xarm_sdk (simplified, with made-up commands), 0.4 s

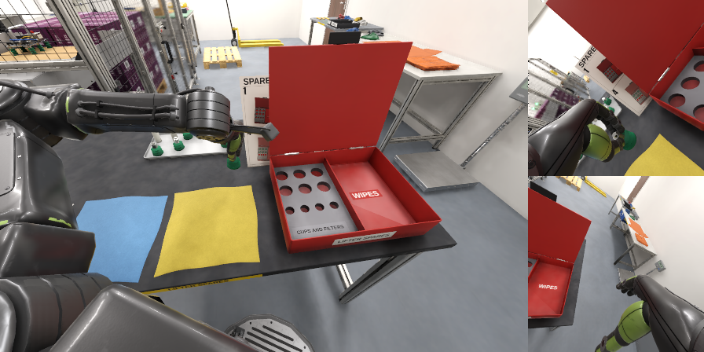R 454 -365 434, 0 0 -100, 100 0 0, 96, tips 15 -12 123, 21 106 124, 4 106 125, -13 107 122, -28 104 102. L 453 245 149, 8 15 -98, -97 -22 -11, 7, tips 14 -34 124, 24 -55 125, 6 -58 125, -10 -43 56, -22 -42 51. Base. Head 20 46. Camera 97 27 484, 65 24 -72, 34 -94 0
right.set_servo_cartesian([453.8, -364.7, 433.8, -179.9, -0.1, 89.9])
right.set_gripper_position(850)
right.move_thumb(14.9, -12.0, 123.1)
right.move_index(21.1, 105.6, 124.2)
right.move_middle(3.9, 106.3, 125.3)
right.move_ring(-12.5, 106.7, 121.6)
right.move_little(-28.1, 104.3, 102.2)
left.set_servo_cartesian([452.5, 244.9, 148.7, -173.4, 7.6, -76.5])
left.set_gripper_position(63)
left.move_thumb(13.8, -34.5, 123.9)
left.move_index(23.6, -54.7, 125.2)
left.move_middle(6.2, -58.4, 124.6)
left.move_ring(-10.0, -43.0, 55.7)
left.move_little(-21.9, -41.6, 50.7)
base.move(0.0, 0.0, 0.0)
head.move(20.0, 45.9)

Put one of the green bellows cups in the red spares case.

right.set_servo_cartesian([454.3, -365.7, 433.3, -180.0, -0.1, 89.9])
left.set_servo_cartesian([478.2, 163.8, 148.7, -173.5, 7.7, -74.4])
left.set_gripper_position(0)
left.move_thumb(16.1, -47.4, 119.8)
left.move_index(22.0, -47.6, 122.4)
left.move_middle(5.9, -53.4, 122.5)
left.move_ring(-10.1, -43.2, 55.6)
left.move_little(-21.3, -41.2, 51.1)
base.move(-0.1, -0.1, 0.0)
head.move(19.8, 45.9)
